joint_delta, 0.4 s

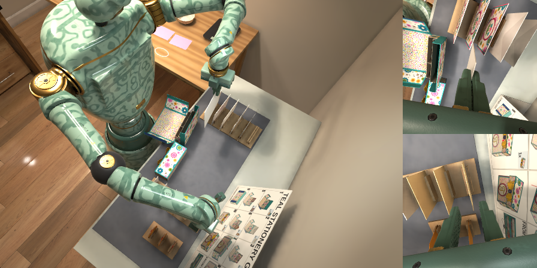R joints 94 21 -99 39 -114 101 76, 638 -269 960, -3 1 -100, 100 0 -3, 28. L joints 116 36 -95 111 138 -111 30, 437 142 1106, 7 4 -100, 98 16 7, 0. Torso joints 342. Base. Camera 667 -402 1875, -20 41 -89, 83 55 7

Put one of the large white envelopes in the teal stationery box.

L554448494614526555640501 B500500500
